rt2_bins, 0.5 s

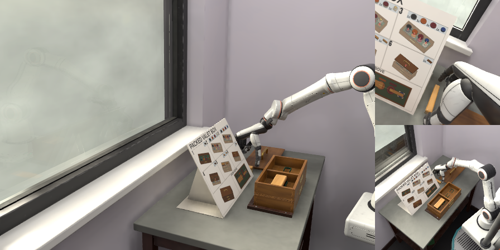R 698 38 56, -4 25 -97, 98 20 1, 78, tips 21 -1 176, 21 135 178, 9 62 106, -14 57 93, -30 56 85. Base. Camera -90 1534 703, 58 -77 -27, -80 -60 1

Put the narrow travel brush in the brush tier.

0 128 128 113 128 128 128 109 128 128 128 128 128 128 128 128 128 128 128 128 128 128 128 128 128 128
